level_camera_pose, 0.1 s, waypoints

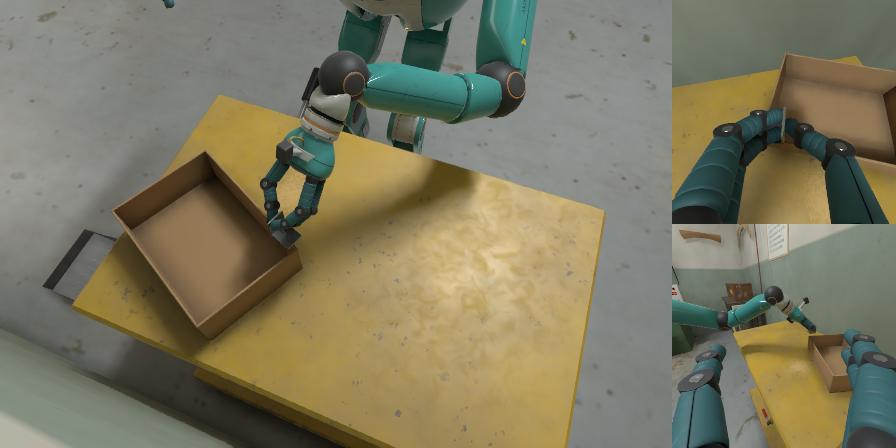R -244 499 757, 59 7 -80, -80 -2 -60, 126, tips 0 -75 146, 12 74 147, -12 74 147. L -114 640 361, -46 67 -59, -78 2 63, 0, tips 0 8 145, 12 -8 146, -12 -8 146. Camera 780, -3 88 48, 100 4 0
R439625439559507420420498440126t500500500i500500500m500500500 L471660340454567441422502563000t500500500i500500500m500500500

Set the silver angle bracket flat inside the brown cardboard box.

L459661341450567445426501568000t500490495i500508496m500507497
